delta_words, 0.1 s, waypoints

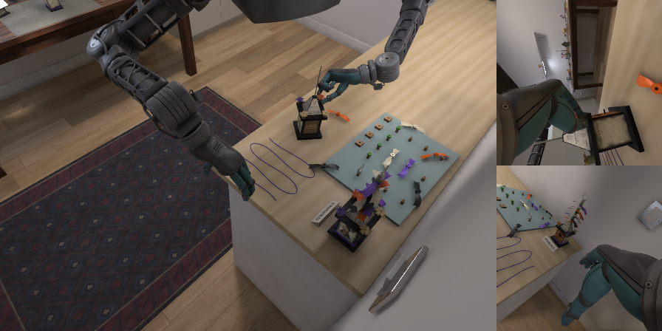R -42 596 428, 0 100 -1, 90 0 -43, 96, tips 15 -12 123, 21 106 124, 4 106 125, -13 107 122. L 259 696 845, -66 54 -53, 66 7 -75, 1, tips 16 -35 125, 16 -58 125, 6 -43 70, -10 -41 62. Base. Camera 1612, 1 79 62, 100 -1 0

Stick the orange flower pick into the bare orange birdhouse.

R right 1 up 1t500500500r500500500 L down 2 tipaway 0 close 1t501496499i501504499m500500500r500500500 B500500500
